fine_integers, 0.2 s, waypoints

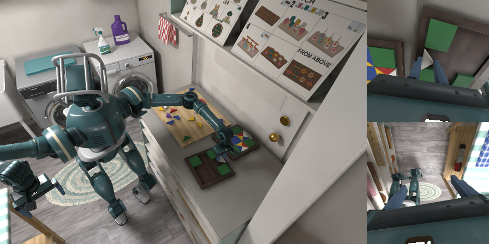R 307 -370 313, 0 0 -100, 0 -100 0, 110. L 557 414 52, 0 0 -100, -34 -94 0, 29. Base. Camera 912 -261 1099, -49 50 -72, 71 70 0
30705,-36968,31345,31404,4,-4,11000,55663,41389,5157,-30937,5411,81,2890,0,0,0

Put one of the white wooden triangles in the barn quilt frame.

30705,-36953,31349,31404,10,-2,11000,55541,41371,4259,-30990,5421,-22,2691,-13,-2,2
